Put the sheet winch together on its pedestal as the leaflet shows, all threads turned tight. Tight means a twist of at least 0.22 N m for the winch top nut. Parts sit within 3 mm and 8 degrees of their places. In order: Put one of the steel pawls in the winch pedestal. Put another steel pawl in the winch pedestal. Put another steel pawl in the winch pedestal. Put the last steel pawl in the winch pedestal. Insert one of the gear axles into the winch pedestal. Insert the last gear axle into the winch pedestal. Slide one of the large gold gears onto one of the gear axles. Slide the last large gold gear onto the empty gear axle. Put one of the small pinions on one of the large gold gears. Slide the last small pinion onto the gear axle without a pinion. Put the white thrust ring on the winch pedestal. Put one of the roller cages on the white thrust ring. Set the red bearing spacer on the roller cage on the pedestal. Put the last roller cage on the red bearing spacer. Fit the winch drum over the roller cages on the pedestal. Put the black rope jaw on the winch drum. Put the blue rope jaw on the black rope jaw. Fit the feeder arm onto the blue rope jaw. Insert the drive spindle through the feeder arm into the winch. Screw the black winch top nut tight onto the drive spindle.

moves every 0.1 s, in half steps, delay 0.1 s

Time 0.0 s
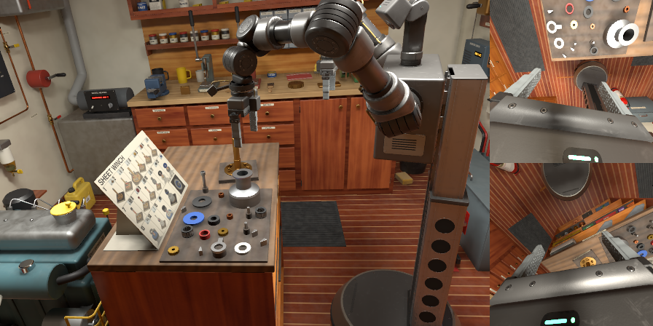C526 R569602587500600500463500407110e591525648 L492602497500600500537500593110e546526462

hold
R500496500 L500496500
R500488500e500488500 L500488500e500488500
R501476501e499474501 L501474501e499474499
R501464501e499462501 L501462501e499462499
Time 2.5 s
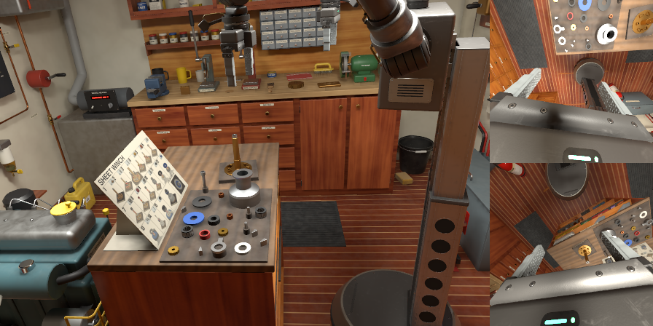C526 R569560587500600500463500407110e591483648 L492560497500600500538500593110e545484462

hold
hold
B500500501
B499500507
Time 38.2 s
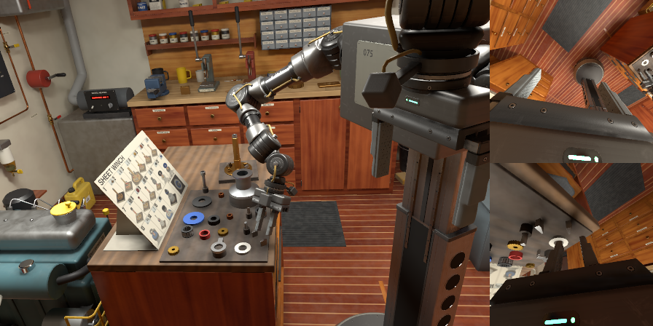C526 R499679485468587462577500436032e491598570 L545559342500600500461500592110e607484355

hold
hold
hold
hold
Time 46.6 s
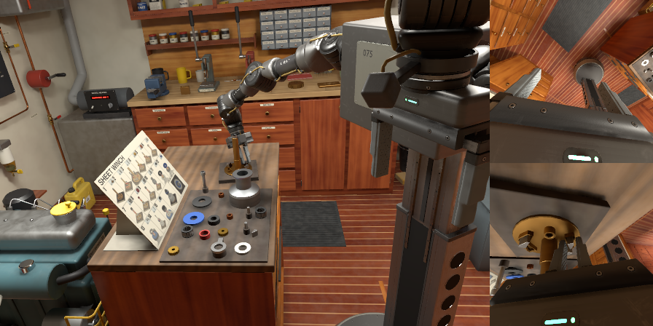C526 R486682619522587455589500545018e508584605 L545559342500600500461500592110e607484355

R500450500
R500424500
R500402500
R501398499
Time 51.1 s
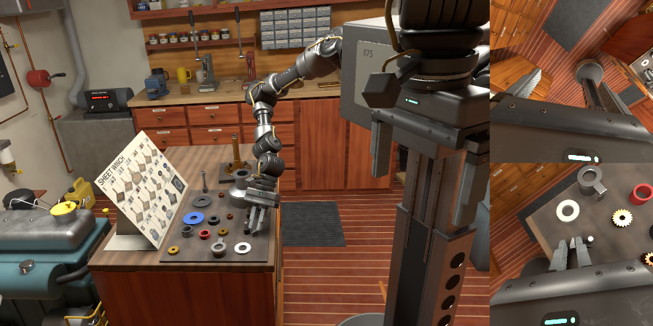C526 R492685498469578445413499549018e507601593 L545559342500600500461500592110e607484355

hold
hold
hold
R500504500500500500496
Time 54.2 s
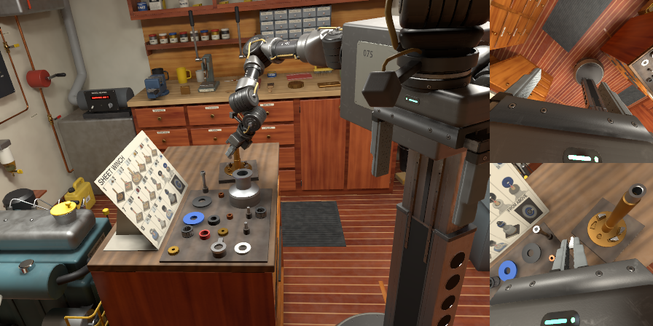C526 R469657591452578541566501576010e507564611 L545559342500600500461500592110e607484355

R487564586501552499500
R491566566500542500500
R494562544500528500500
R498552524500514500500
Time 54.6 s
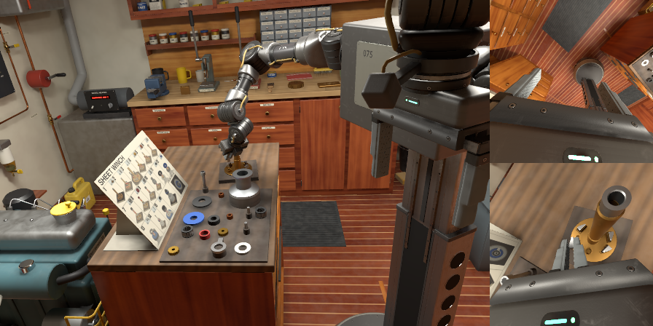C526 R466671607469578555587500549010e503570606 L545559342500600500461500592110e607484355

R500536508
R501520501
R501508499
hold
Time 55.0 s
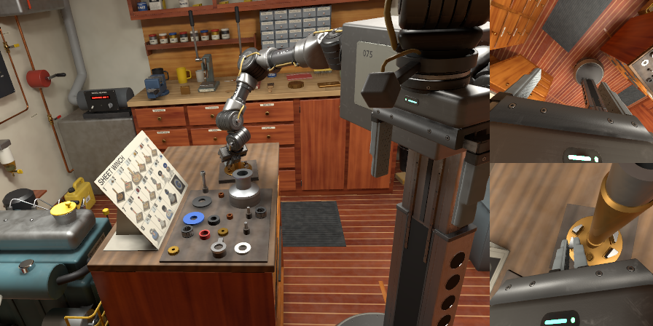C526 R466678609471578556589500546010e502573605 L545559342500600500461500592110e607484355

hold
hold
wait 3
R499502501
R500506503
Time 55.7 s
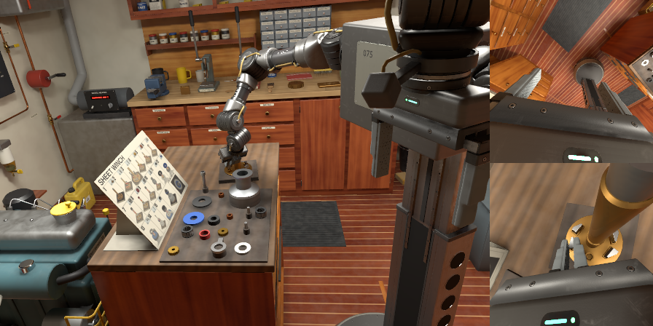C526 R466678609471578556589500546010e502573605 L545559342500600500461500592110e607484355

R501508501
R500510500
R500510500
R500510500
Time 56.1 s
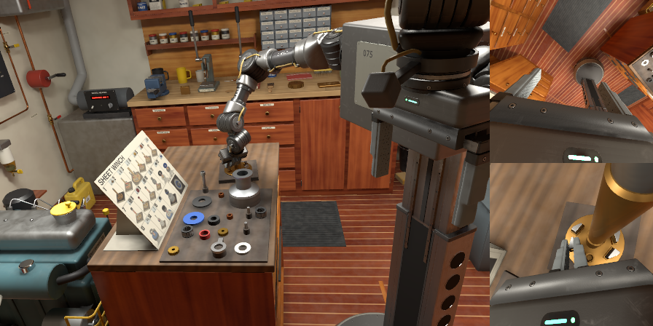C526 R466680610471578556589500546010e502574604 L545559342500600500461500592110e607484355

R500512500
R500510500
R500506500
hold
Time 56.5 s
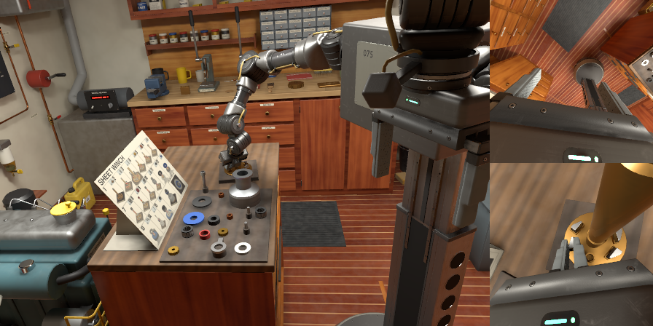C526 R466681609471577556589500546010e502575603 L545559342500600500461500592110e607484355

hold
hold
R499500501500500500500
hold
hold
hold
R500500500
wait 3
R500500500500500500510
R500500500500500500508
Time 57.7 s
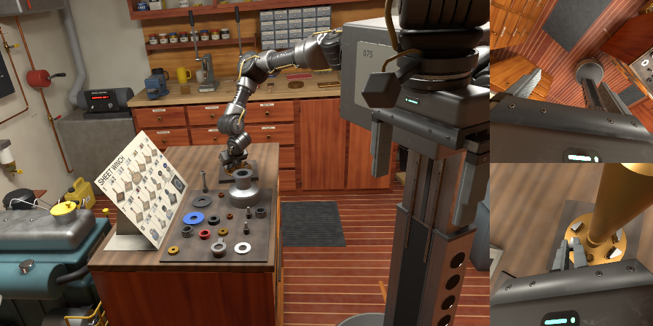C526 R466681609471577556589500546010e502575603 L545559342500600500461500592110e607484355

hold
hold
hold
R500490500
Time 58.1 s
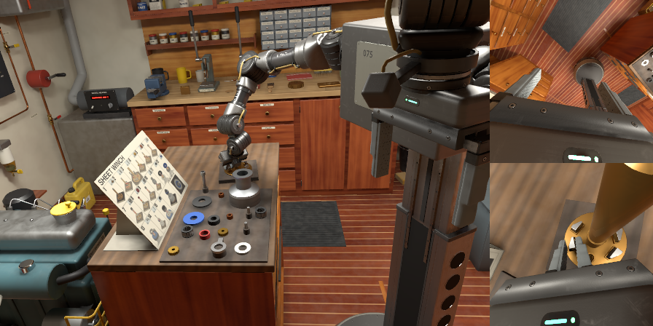C526 R466681609471577556589500546018e502575603 L545559342500600500461500592110e607484355

R501474499
R502452487499492499500
R504434469497480497514
R504428449496472498500
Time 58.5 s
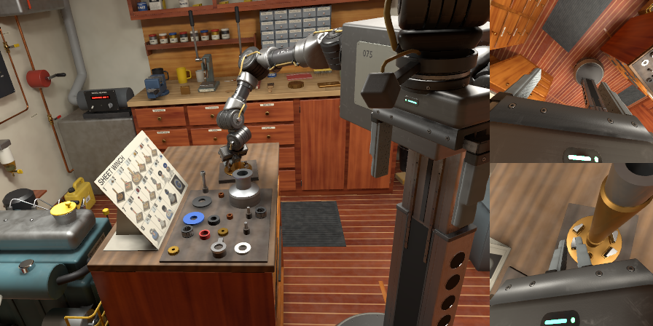C526 R466672606468578553586500551018e505569608 L545559342500600500461500592110e607484355

R506434437496466498500
R508444424497462497500
R508452418497462497500
R510460414497462497500
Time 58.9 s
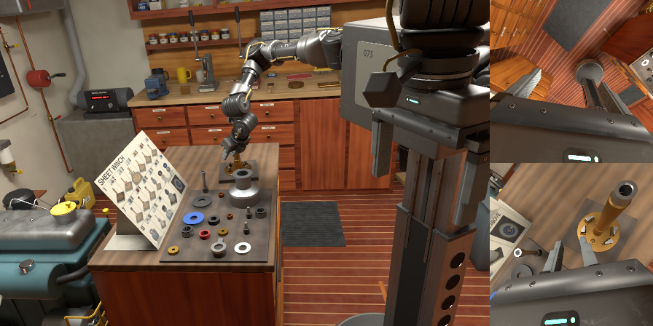C526 R468660591457580542569500572032e507565611 L545559342500600500461500592110e607484355

R510466411497462497500
R511470410499462496500e470496474
R513472408499462496500e461492468
R513476406497462497500e457488460
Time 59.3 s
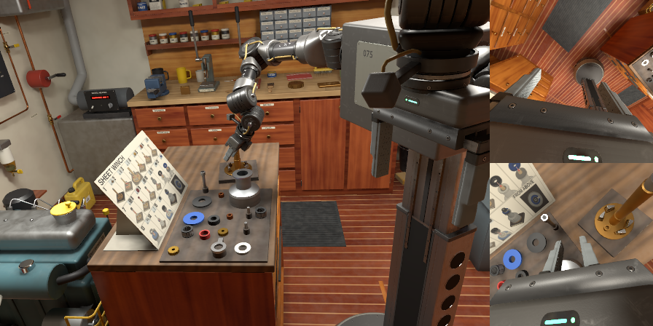C526 R471653572449582527547500588032e502563606 L545559342500600500461500592110e607484355

R513482406499464496500e446484449
R514486407499464496500e444484440
R514488404499462496500e444482435
R514492407499462496500e454486436
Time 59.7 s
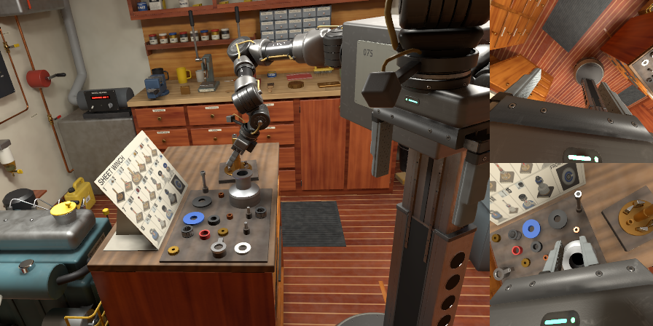C526 R474650552446583511521500598032e491560594 L545560342500600500461500592110e607484355

R516494406500462494500
R518502406500462494500
R517506407500462494500
R517510407499462496500
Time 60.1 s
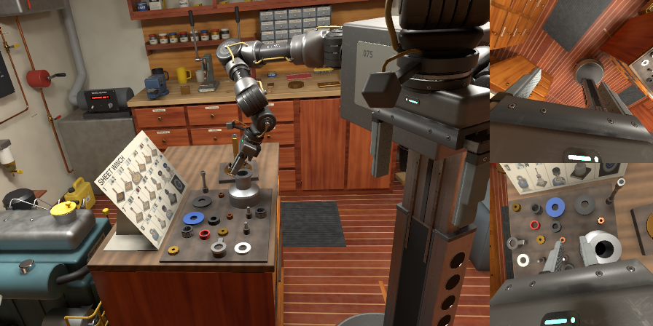C526 R478649533448585497493499600032e483561580 L545559342500600500461500592110e607484355

R517516410499464496500
R517526413500462494500
R517534416502462496500
R515546423500464497500
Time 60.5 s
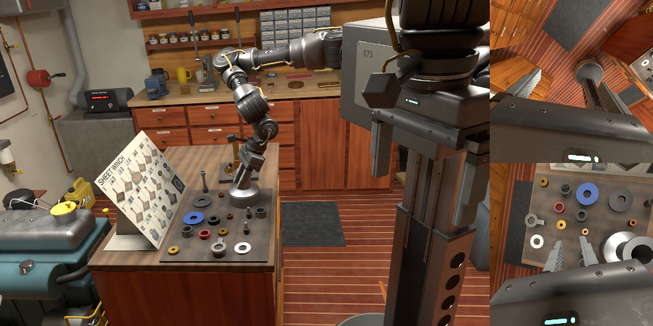C526 R481655514454587484466499594032e481568573 L545559342500600500461500592110e607484355

R515560428500464497500
R511568448500472497500
R507564469500484497500
R502552487499492499500
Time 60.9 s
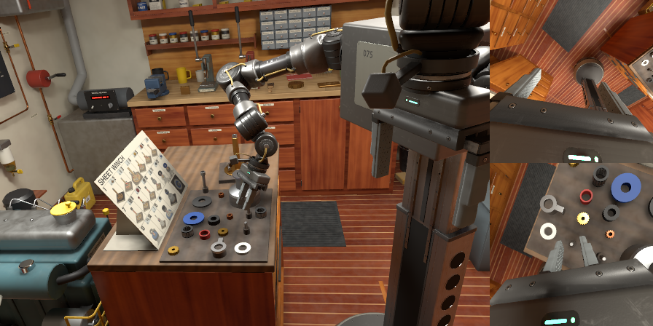C526 R484668502460588477448499586032e484581573 L545559342500600500461500592110e607484355

R502536496
R501520501
R499508501
R499502501
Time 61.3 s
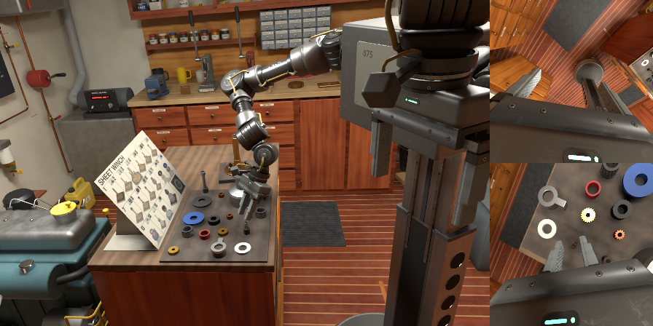C526 R484673502460588475447500585032e487585575 L545559342500600500461500592110e607484355

hold
hold
R500514503
R500528503
R500536503
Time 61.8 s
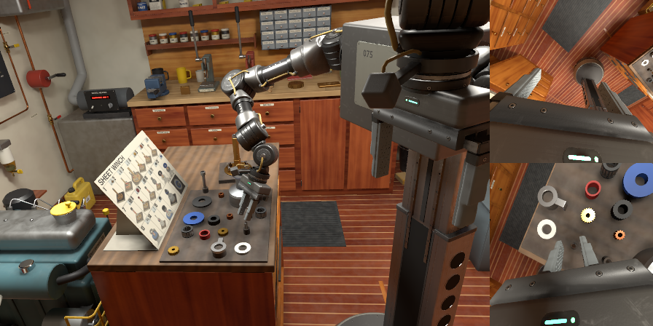C526 R484675502460588475447500585032e488587576 L545559342500600500461500592110e607484355

R500534500
R500526500
R500514500
R500506500
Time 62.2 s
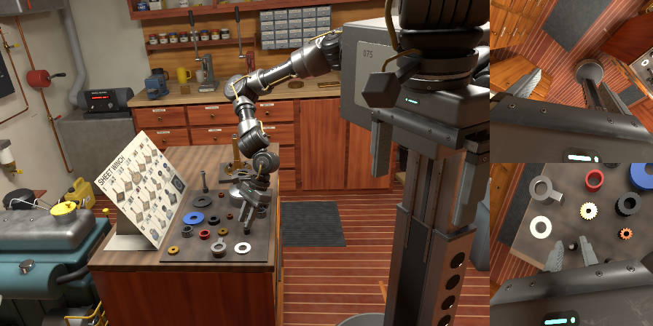C526 R484681502460588475447500585032e489590576 L545559342500600500461500592110e607484355

Re496496496
hold
R500500500500500500468
hold
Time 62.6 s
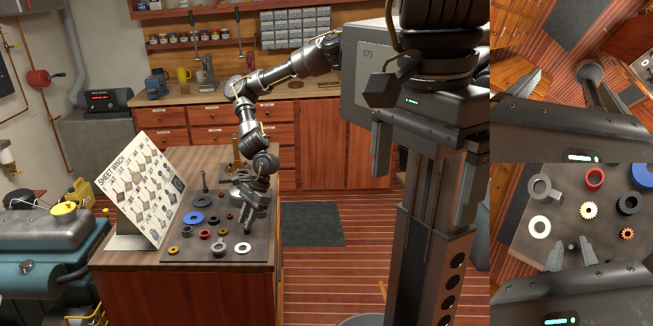C526 R484682502460588475447500585032e489590576 L545559342500600500461500592110e607484355

hold
hold
hold
hold
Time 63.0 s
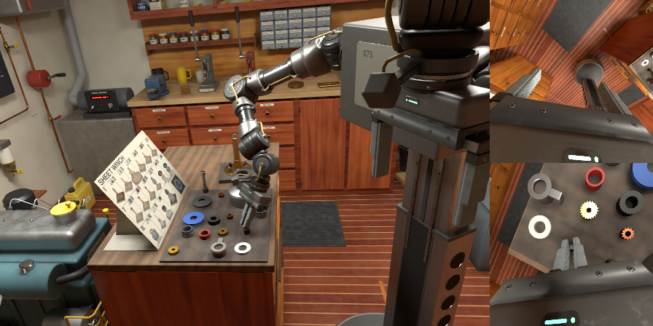C526 R484682502460588475447500585009e489590576 L545559342500600500461500592110e607484355

R501496501
R501482501
R500462503
R502440511500498500500
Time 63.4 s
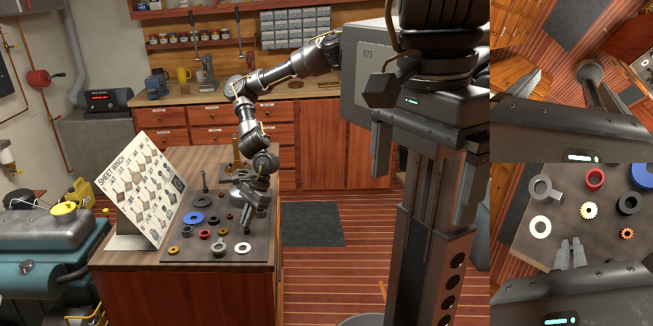C526 R484680502460588475447500585009e488588576 L545559342500600500461500592110e607484355

R506424524500494500500
R511420547500490500500
R515422571500486500500
R519432587500482500500
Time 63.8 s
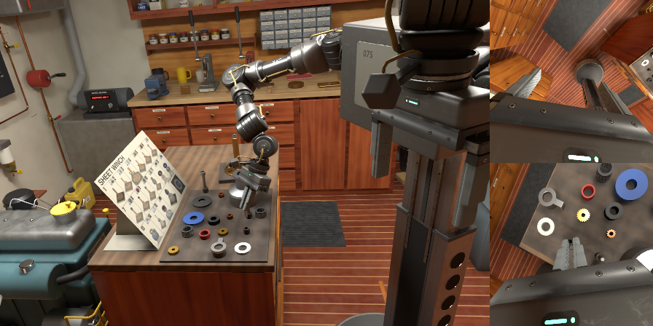C526 R485664509461588473443500582009e491576588 L545560342500600500461500592110e607484355

R521438595500482500500
R522448600500482500500
R521454598500482500500
R518458601500482500500
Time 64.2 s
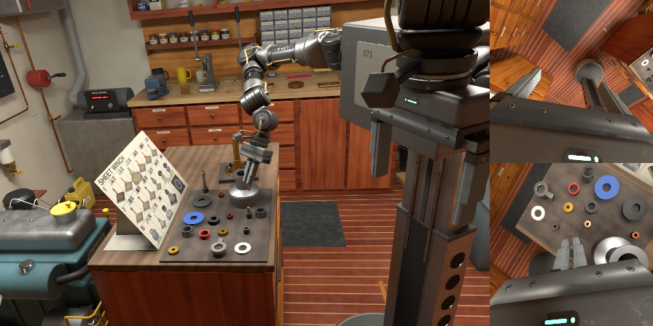C526 R489652530465588468432500574009e511564614 L545559342500600500461500592110e607484355

R518462604500484500500
R518468607500484500500
R517470608500484500500e630450553
R515474609500482500500e623460538
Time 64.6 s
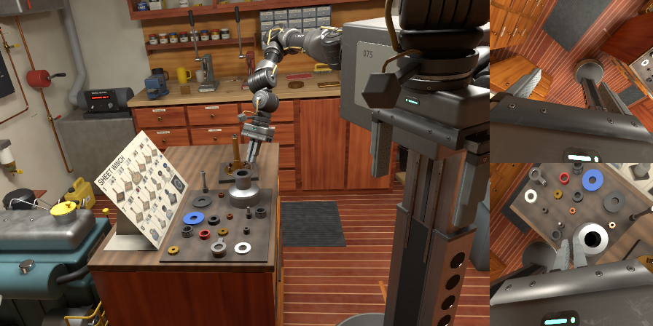C526 R493643555470588464423499564009e539552630 L545559342500600500461500592110e607484355

R512480609500482500500e604466523
R511484611501482499500e587472514
R509488609501482499500
R506494612500482500500
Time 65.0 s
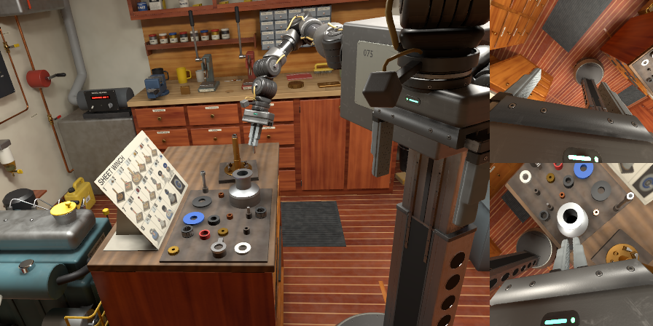C526 R495640575474588461416499554009e558545634 L545559342500600500461500592110e607484355

R502500613499482499500
R498506612500480500500
R492516612500480500500e484500498
R485530607500480500500
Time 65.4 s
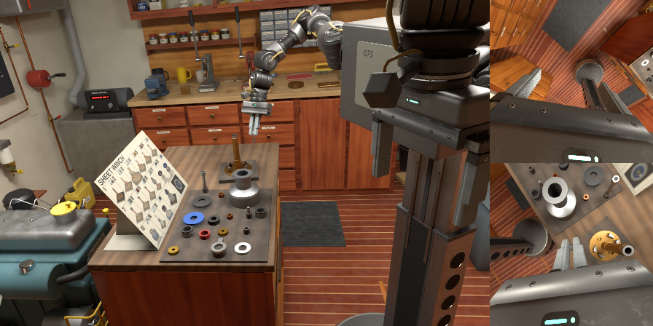C526 R495640599480588457409500542009e561542633 L545559342500600500461500592110e607484355

R477542598501480499500
R465560585503482500500
R454574565503484500500
R446584542503486500500
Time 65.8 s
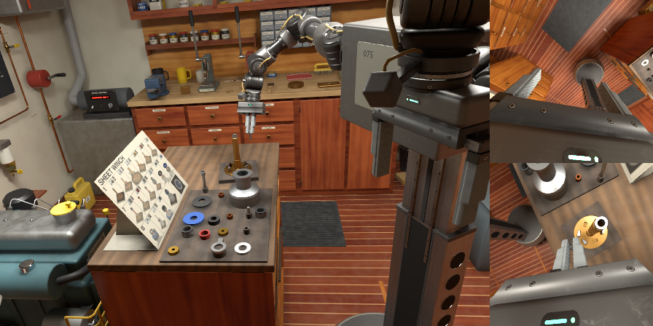C526 R490650619486588454404500529009e544548631 L545559342500600500461500592110e607484355

R443588521503490500500
R449578504
R458564493
R472544491500500500500
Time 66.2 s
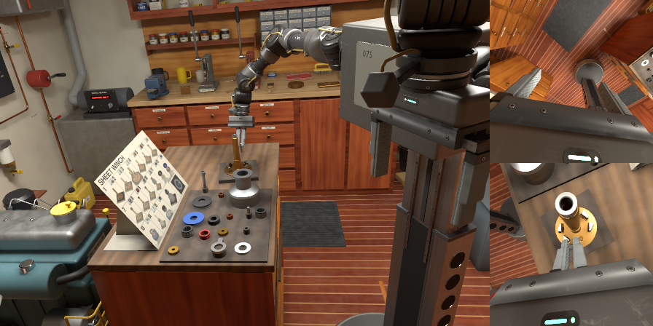C526 R478667623490588454403500523009e526560624 L545559342500600500461500592110e607484355

R483532491
R493516496
hold
hold
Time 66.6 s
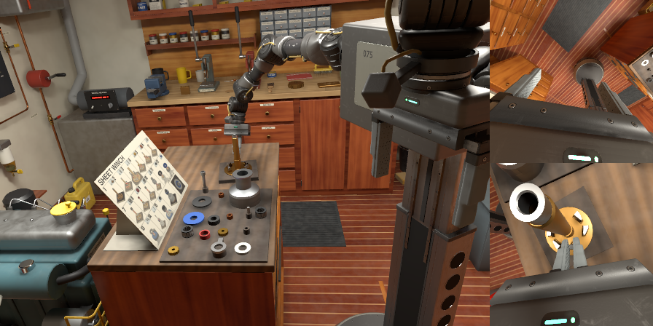C526 R475672622490588454403500522009e523564622 L545559342500600500461500592110e607484355

hold
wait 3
R501502499
R500504497
R500508497
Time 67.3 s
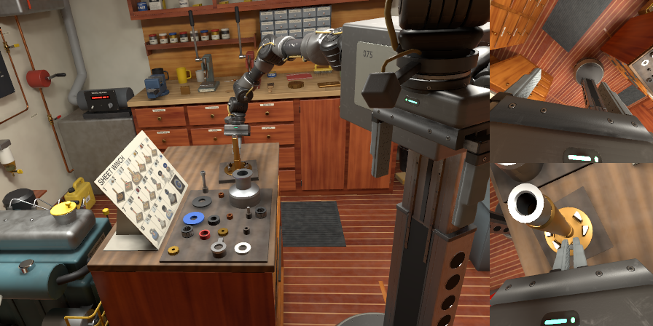C526 R475673621490588454403500523009e523564622 L545559342500600500461500592110e607484355

R499510499
R499510499
R500510500
R500510500
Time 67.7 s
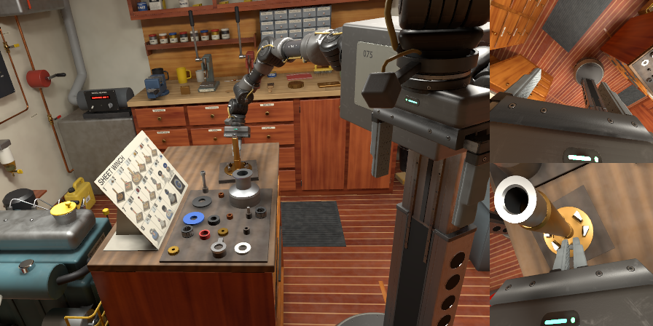C526 R475675621490588454403500522009e522565621 L545559342500600500461500592110e607484355

R500510500
R501510499
R501512499
R500508500
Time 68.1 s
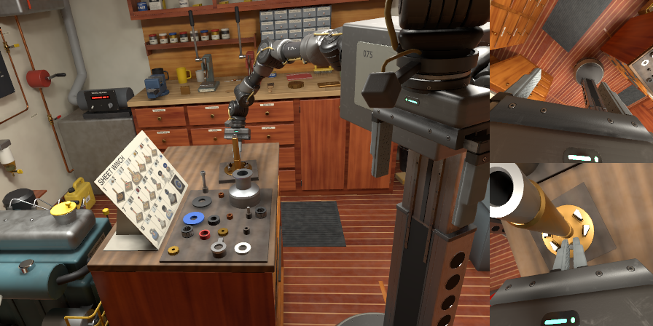C526 R475677621490588454403500522009e521567620 L545559342500600500461500592110e607484355

R500504500
hold
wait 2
R500502500500500500510
R500502500500500500509
